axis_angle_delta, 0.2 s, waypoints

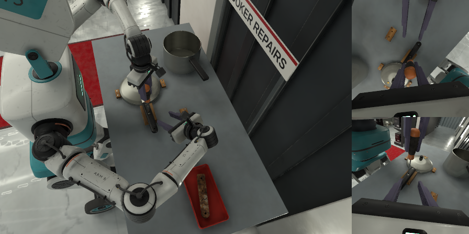R 430 -129 127, -35 74 -57, 91 43 0, 54. L 374 -36 200, 0 1 -100, -72 -69 -1, 29. Base. Camera 301 -604 971, 17 48 -86, 95 -30 2

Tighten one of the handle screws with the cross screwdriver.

right position: 0.0 0.0 0.0
left position: 0.0 0.1 -0.2; rotation: -0.01 0.01 -1.00 54.2; gripper: 1.9
base: -0.1 0.0 0.0
